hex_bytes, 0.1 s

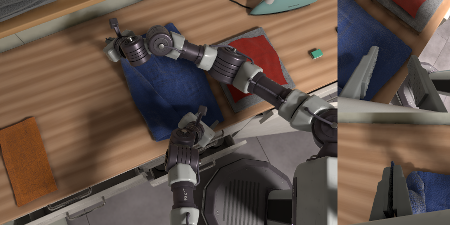R -215 995 539, -52 68 51, 70 1 71, 3. L 144 1042 269, 47 70 54, 75 0 -66, 50. Camera 1097, 0 96 27, 100 0 0

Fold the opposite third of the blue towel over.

7FB7FC7FE800800800FFF800800800800800800859
